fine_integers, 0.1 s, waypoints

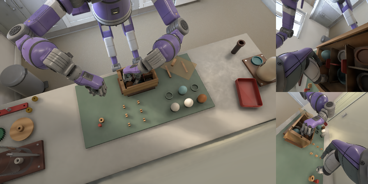R 566 -205 168, 29 -11 -95, 34 94 0, 17, tips 15 24 124, 15 69 126, 6 43 74, -10 40 66. L 513 -50 71, 35 -32 -88, 69 72 1, 19, tips 16 -24 124, 14 -71 125, 6 -45 63, -10 -43 56. Base. Camera 888 -88 825, -38 8 -92, 30 95 -4
56585,-20528,16750,4902,27840,-763,1691,1486,2439,12446,1491,6912,12570,630,4346,7394,-1001,4028,6587,51332,-5002,7121,9983,24730,-2333,1937,1554,-2353,12409,1437,-7107,12548,643,-4474,6295,-1002,-4253,5620,0,0,0

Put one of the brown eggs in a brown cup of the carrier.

56486,-20473,16753,4900,27839,-763,1652,1496,2419,12470,1470,6897,12567,621,4335,7367,-1004,4028,6598,51318,-5059,7056,9981,24730,-2324,440,1554,-2703,12359,1487,-6707,12498,643,-4476,6286,-998,-4207,5641,-17,-26,0
